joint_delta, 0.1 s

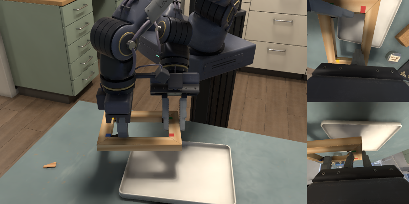R joints -60 88 7 43 -38 29 28, 408 467 893, 36 55 -75, -84 55 -1, 25. L joints 24 41 1 74 -23 61 -45, 520 433 890, -3 0 -100, 54 84 -2, 0. Torso joints 516. Camera 761 927 1316, -46 -71 -53, -84 54 0

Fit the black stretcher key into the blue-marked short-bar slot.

R491497498506502502513475 L494497503507501485507500
